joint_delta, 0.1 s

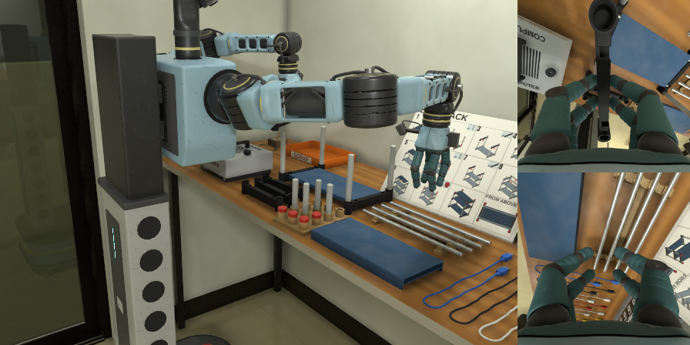R joints 117 74 -117 96 97 -89 3, 461 -417 939, 0 0 -100, 96 29 0, 27, tips 19 -21 131, 19 22 131, -19 22 131, -19 -21 131. L joints 110 38 -95 107 -74 90 4, 437 103 1006, 3 -3 -100, 43 -90 4, 10, tips 19 12 130, 19 -14 131, -19 -14 130, -19 13 130. Torso joints 643. Base. Camera -438 -1070 1297, 52 80 -31, 84 -54 1

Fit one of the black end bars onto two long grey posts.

R501500500500500498500501t500499500i500501500m500500500r500500500 L469481491361478510188490t500487494i500523488m500522489r500479490 T499 B500500500
